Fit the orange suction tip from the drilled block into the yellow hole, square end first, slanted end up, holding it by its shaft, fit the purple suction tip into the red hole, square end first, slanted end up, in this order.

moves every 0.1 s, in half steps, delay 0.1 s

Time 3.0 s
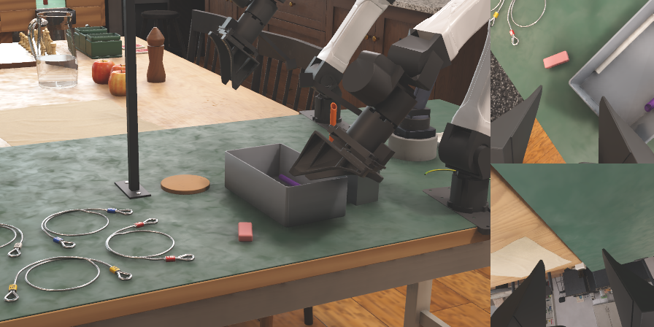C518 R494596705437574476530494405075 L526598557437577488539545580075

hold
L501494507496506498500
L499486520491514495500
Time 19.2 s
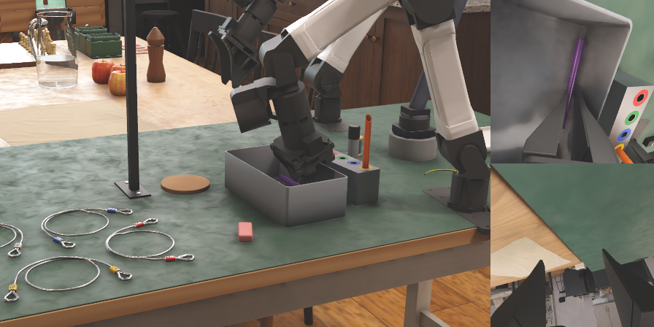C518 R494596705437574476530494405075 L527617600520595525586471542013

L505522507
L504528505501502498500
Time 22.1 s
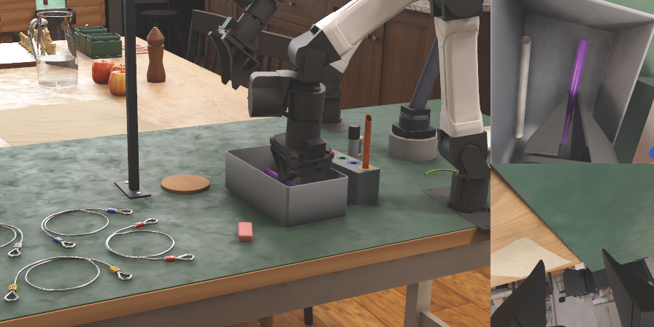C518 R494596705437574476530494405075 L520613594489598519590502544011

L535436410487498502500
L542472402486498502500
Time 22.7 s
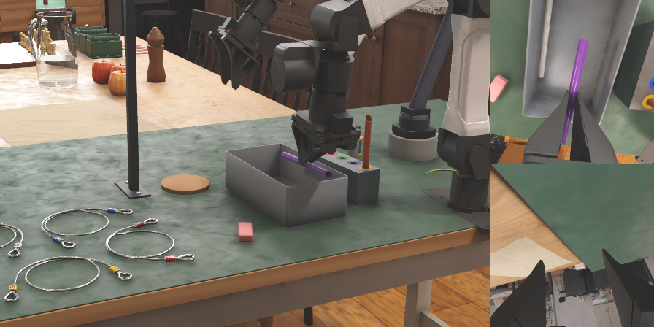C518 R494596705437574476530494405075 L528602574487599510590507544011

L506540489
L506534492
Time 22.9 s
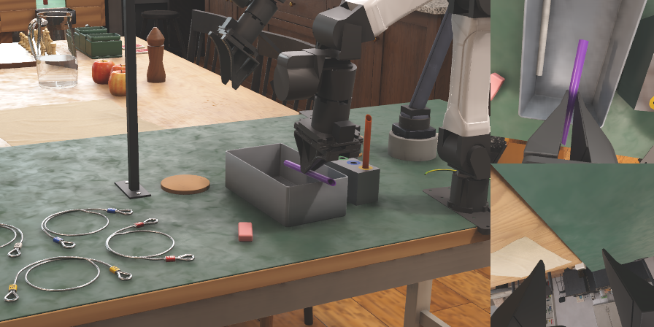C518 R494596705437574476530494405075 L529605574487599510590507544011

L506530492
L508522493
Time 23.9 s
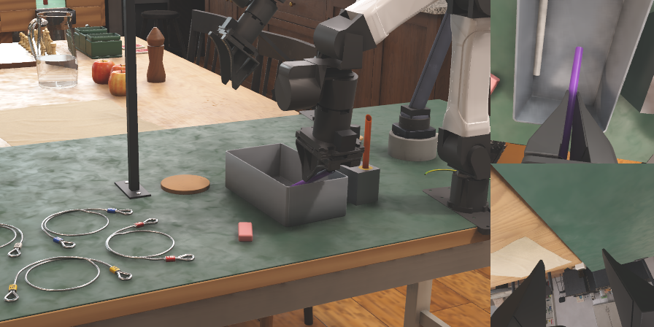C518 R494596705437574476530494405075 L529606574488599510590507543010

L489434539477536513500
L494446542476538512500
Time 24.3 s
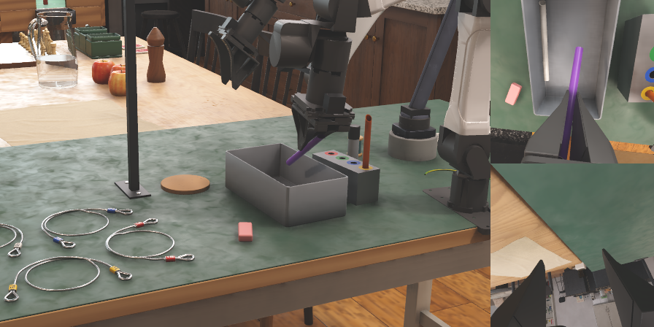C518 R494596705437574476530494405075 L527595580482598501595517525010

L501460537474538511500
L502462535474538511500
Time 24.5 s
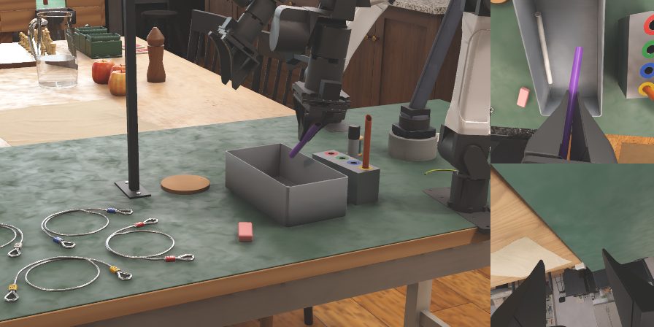C518 R494596705437574476530494405075 L527592583479598496597521513010

L505466534474538511500
L507470531475538509500
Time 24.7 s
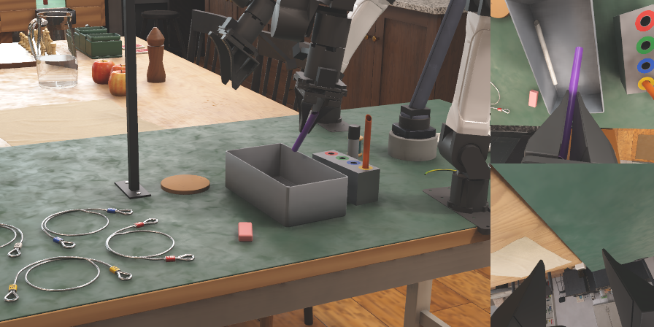C518 R494596705437574476530494405075 L527589586476597491597525500010

L507474531473538509500
L508476529473538509500
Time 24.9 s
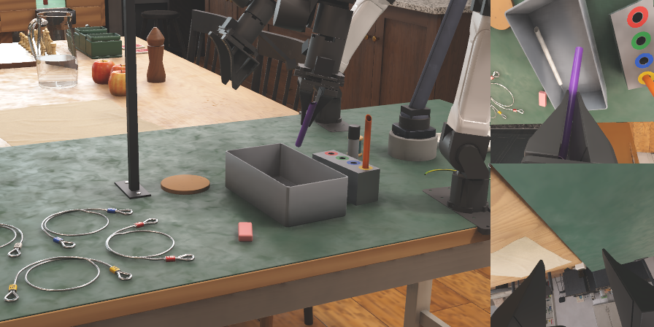C518 R494596705437574476530494405075 L528586589472595487596527488010

L508480529472538510500
L509484530472536510500
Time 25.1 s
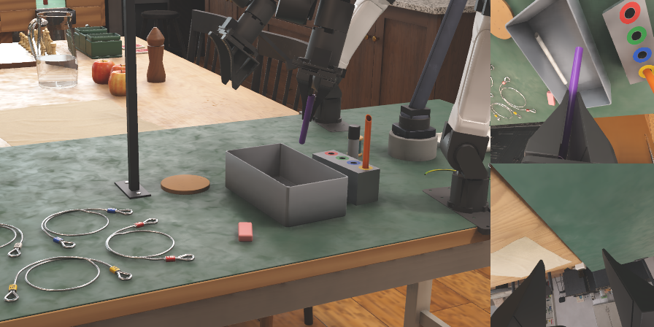C518 R494596705437574476530494405075 L529585592468593483593527475010

L509488530473536509500
L512494529472536506500
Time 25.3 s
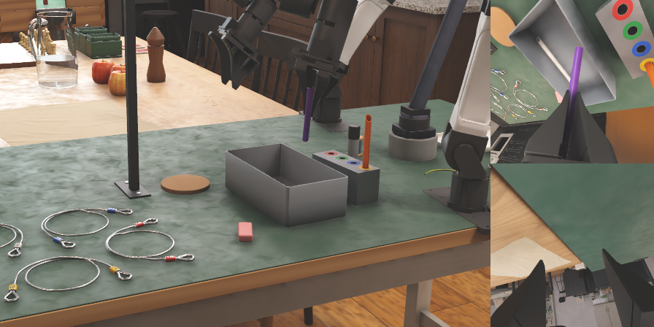C518 R494596705437574476530494405075 L529583594463591479589527463010

L514496530472536506500
L516498531471536508500
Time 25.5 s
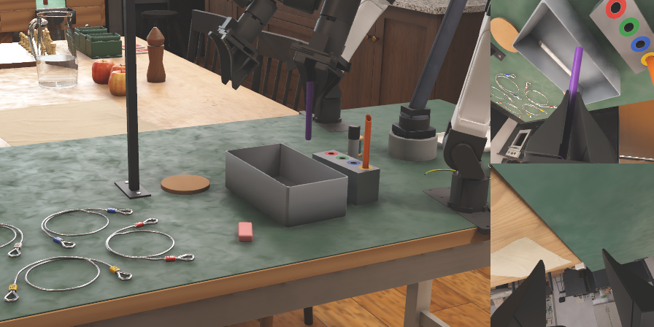C518 R494596705437574476530494405075 L530582597459588476584526452010

L516498531471536508500
L516500531471538508500
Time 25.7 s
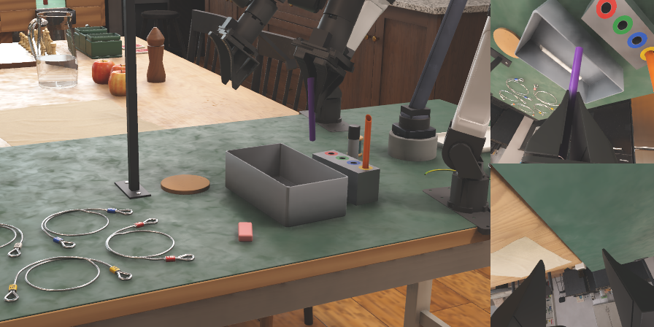C518 R494596705437574476530494405075 L531582600455585473578522441010

L519502533471538508500
L523506534471538508500
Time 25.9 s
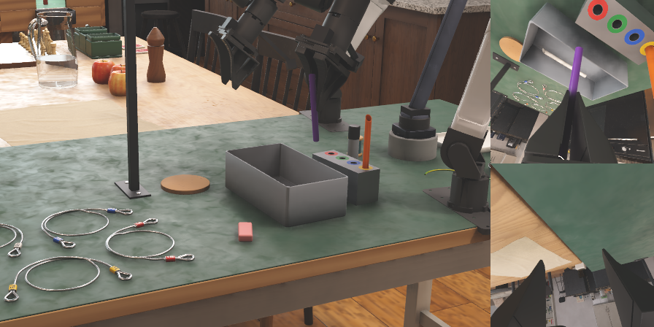C518 R494596705437574476530494405075 L533582602451582471571518432010

L526510536471536508500
L528512537474536507500
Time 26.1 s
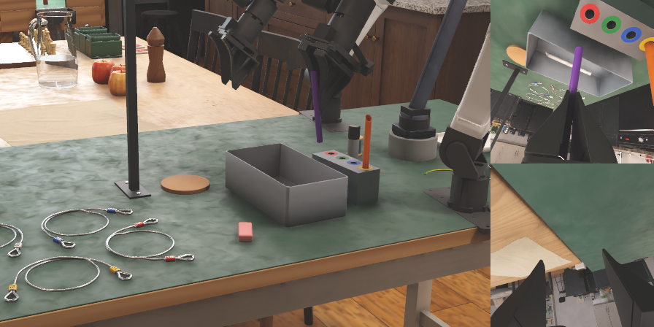C518 R494596705437574476530494405075 L535583605446578470562514423010

L530514538474536507500
L532516534477534506500
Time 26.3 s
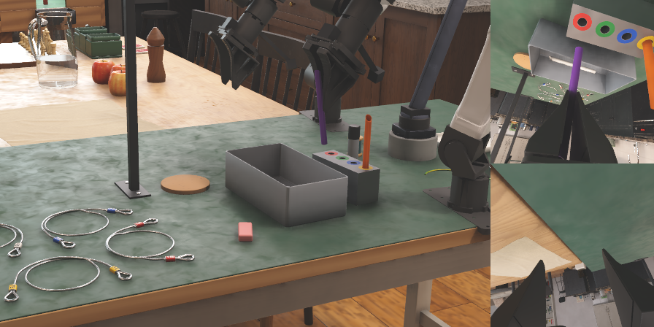C518 R494596705437574476530494405075 L537584608441575470553508416010

L526514527481528506500
L521512520488520505500
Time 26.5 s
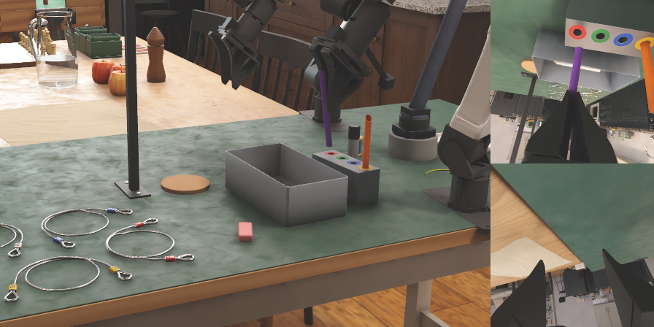C518 R494596705437574476530494405075 L540585612437572471544502410010

L511506513494512503500
hold
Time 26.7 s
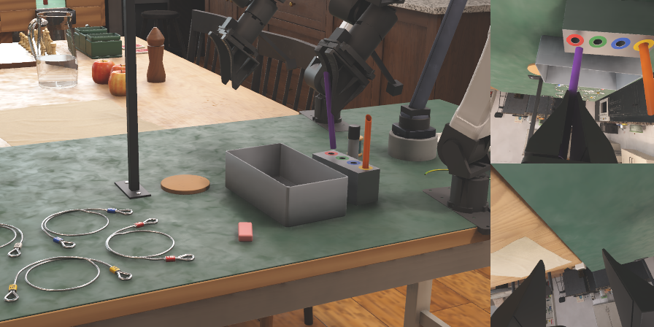C518 R494596705437574476530494405075 L542586614434570472538499408010

hold
hold
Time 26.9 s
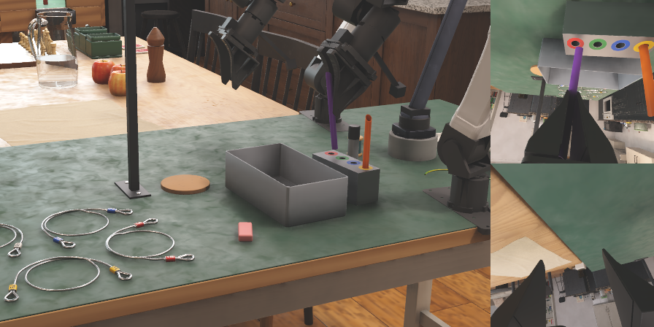C518 R494596705437574476530494405075 L543586614433570473536499407010

L499504502500500504500
L496506503
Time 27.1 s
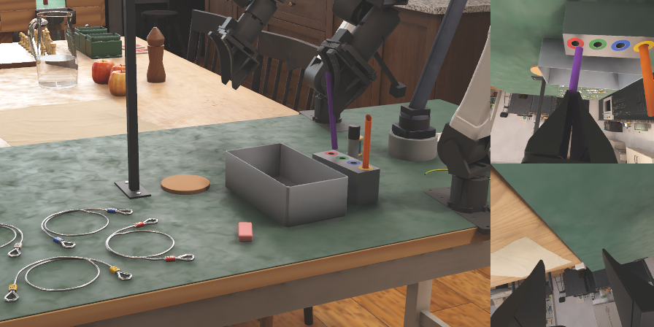C518 R494596705437574476530494405075 L543587614433570473536499407010

L495506504501500507500
L495504504
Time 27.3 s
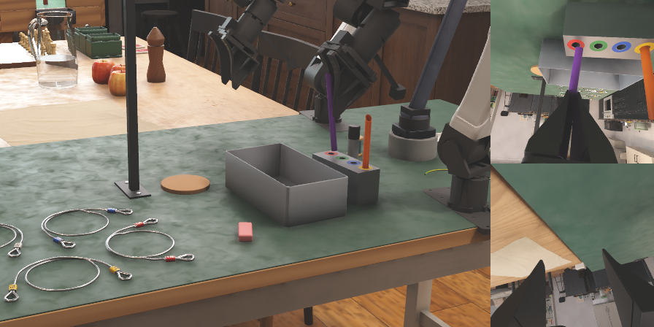C518 R494596705437574476530494405075 L543587615433569473536499407010

hold
L499502502501500503500
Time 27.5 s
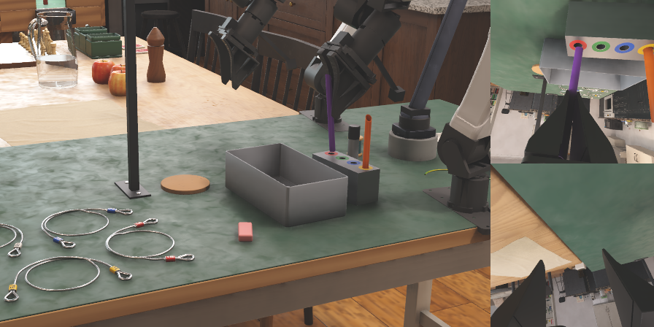C518 R494596705437574476530494405075 L542588615432568473536500407010

hold
hold
L500502500
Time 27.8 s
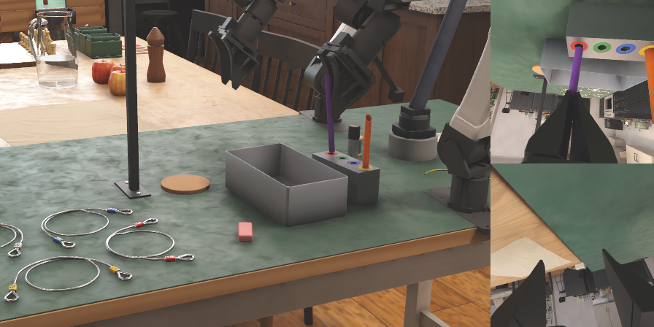C518 R494596705437574476530494405075 L542588615431568473536500407010

L500506500501500503500
L500508500
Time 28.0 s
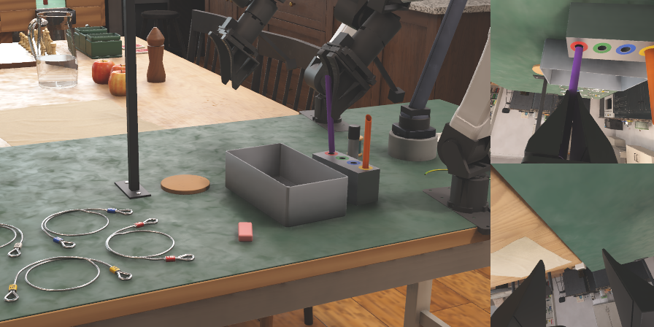C518 R494596705437574476530494405075 L542588615431568473536500407010

L501510498502500505500
L503512499502498510500
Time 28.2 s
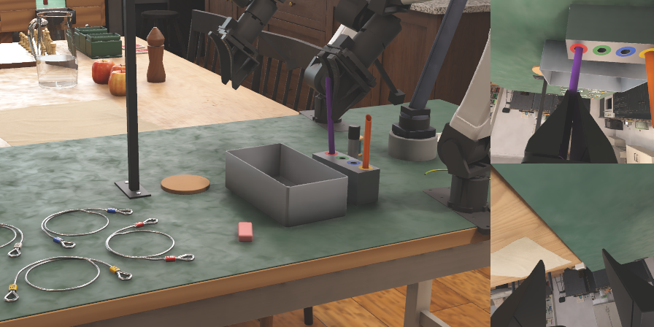C518 R494596705437574476530494405075 L542589615431567474536500407010

L505512498502498513500
L503510499502500510500
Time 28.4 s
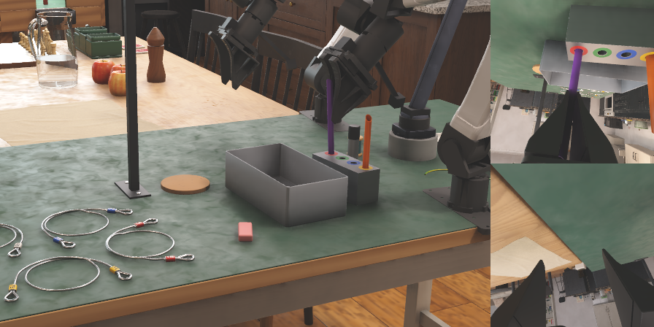C518 R494596705437574476530494405075 L543590615429565474537502407010

L501504498
hold
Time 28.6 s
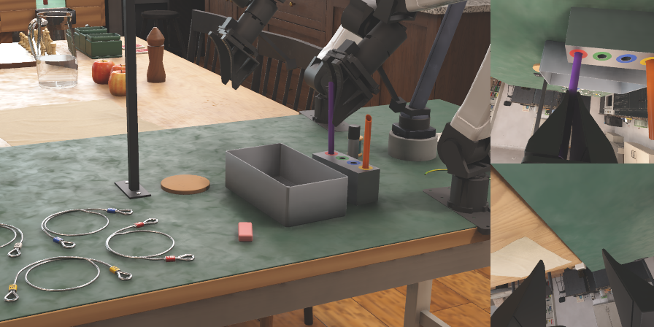C518 R494596705437574476530494405075 L543591615428564474537504407010

hold
L502510501501500507500
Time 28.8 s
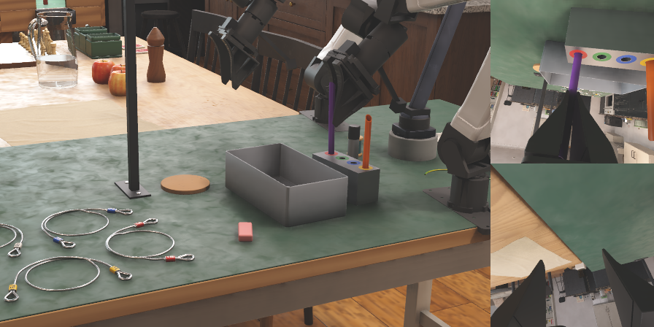C518 R494596705437574476530494405075 L543591615428564474536504407010

L503520499502498510500
L504534497500498509500
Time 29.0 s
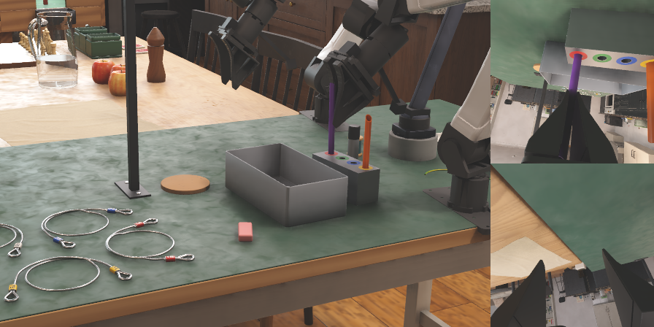C518 R494596705437574476530494405075 L544592615427563474536504407010

L499540497
L498544499
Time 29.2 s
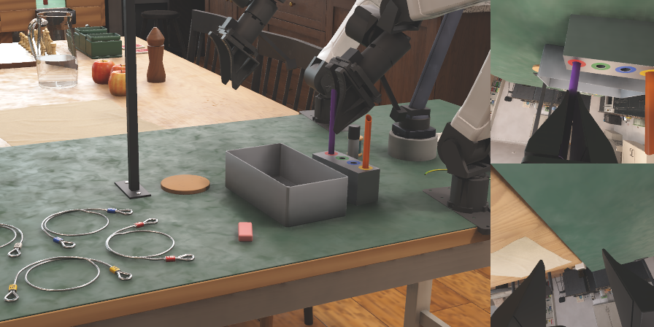C518 R494596705437574476530494405075 L544595615426562474537506407010

L498540499497500501500
L496532498497500501500
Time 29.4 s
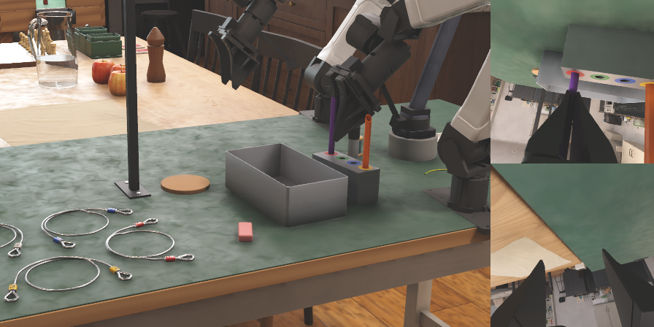C518 R494596705437574476530494405075 L544599615425561474537506407010

L498522499
hold
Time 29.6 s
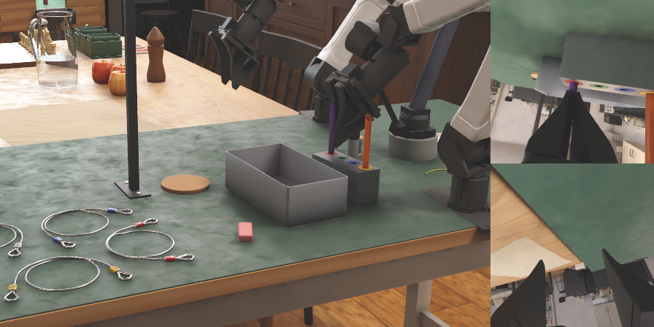C518 R494596705437574476530494405075 L544601615425561474537505407010

hold
L498506499500500500520
L497500501
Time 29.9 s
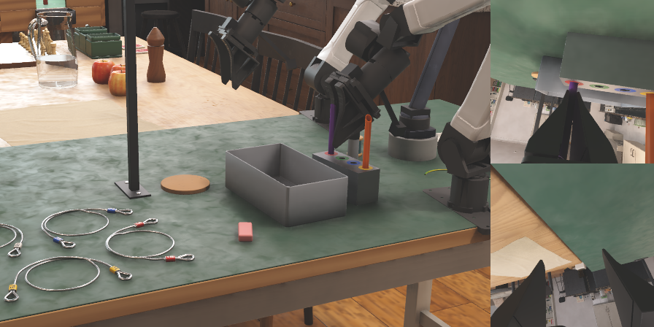C518 R494596705437574476530494405075 L544601615425561474537505407010

L499500502499500502500
hold
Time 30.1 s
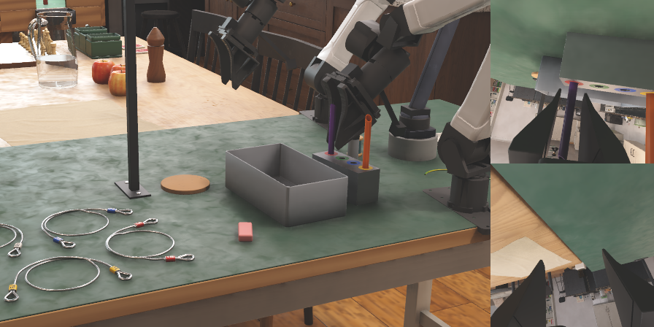C518 R494596705437574476530494405075 L544601615425561474537505407030

hold
hold
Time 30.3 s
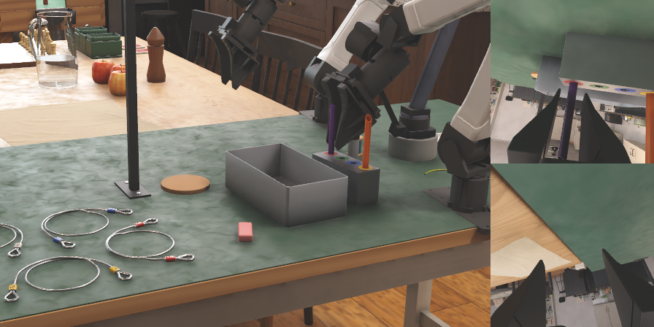C518 R494596705437574476530494405075 L544601615425561474537505407030

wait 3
L505492503
L514484507500500500500
L527468514
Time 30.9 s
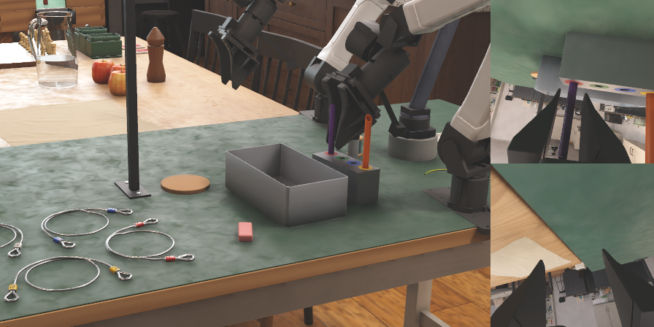C518 R494596705437574476530494405075 L544601615425561474537505407030

L535454518502500501500
L535438520502500501500
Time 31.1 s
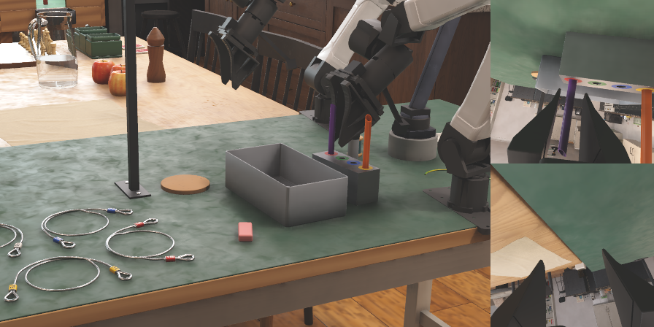C518 R494596705437574476530494405075 L546599616425561474537505407030

L528424519
L510412516
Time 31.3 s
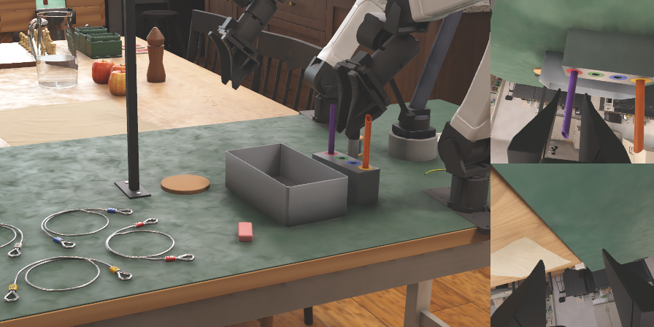C518 R494596705437574476530494405075 L549595618425562475536506407030

L491408513498500499500
L482412513
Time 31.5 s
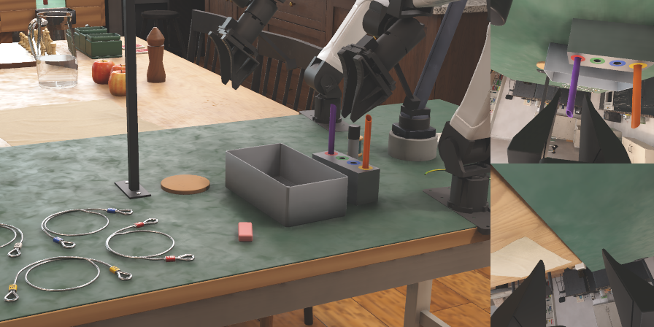C518 R494596705437574476530494405075 L551588620426562474537506407030

L482420513
L486436506
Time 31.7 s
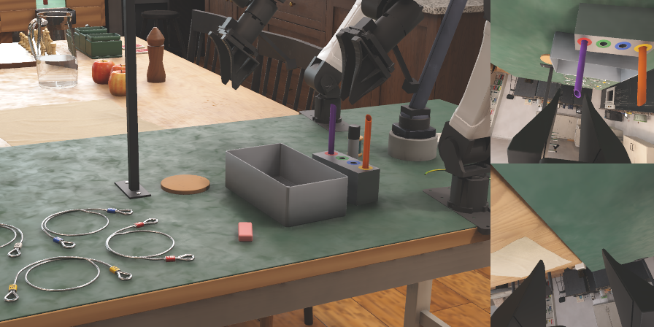C518 R494596705437574476530494405075 L549580621426562474536505407030

L489454503
L493472501
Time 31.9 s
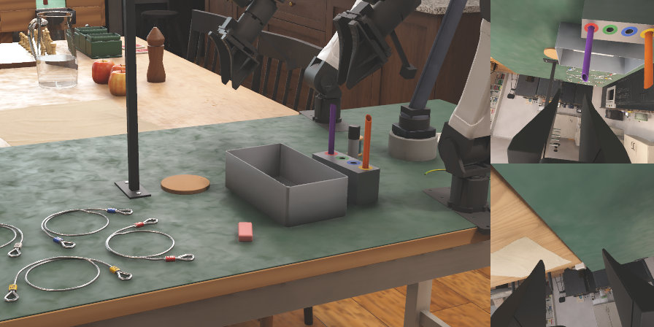C518 R494596705437574476530494405075 L548574622426562474536505407030

hold
hold
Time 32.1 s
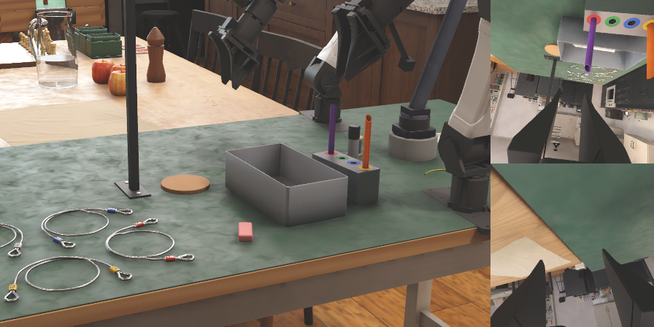C518 R494596705437574476530494405075 L547571622426561474536505407030

hold
hold
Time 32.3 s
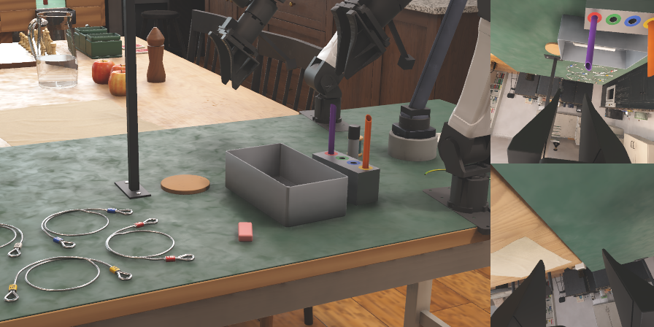C518 R494596705437574476530494405075 L547570622425561474536505407030

hold
hold
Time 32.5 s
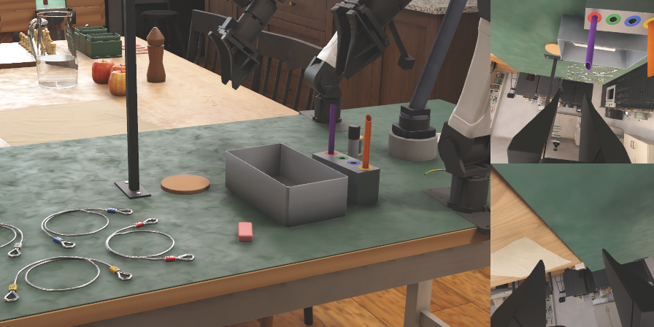C518 R494596705437574476530494405075 L547570622425561474536505407030

hold
hold
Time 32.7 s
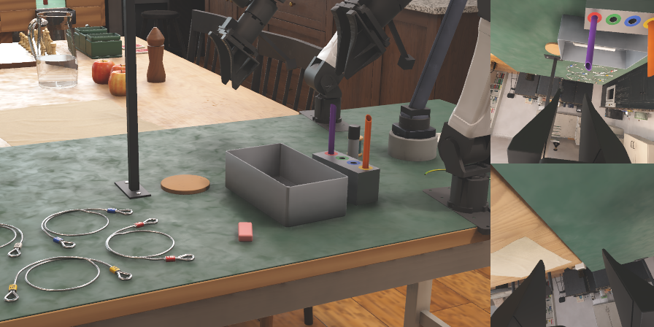C518 R494596705437574476530494405075 L547570622425561474536505407030

hold
hold
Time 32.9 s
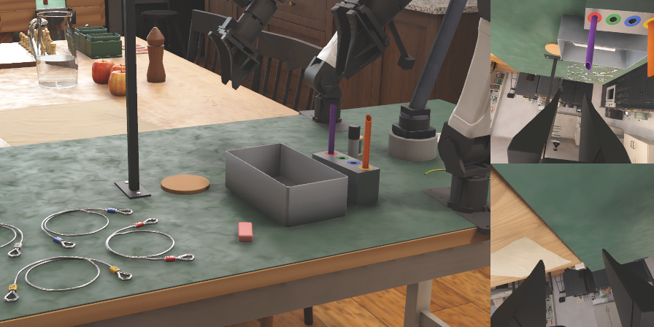C518 R494596705437574476530494405075 L547570622425561474536505407030

done
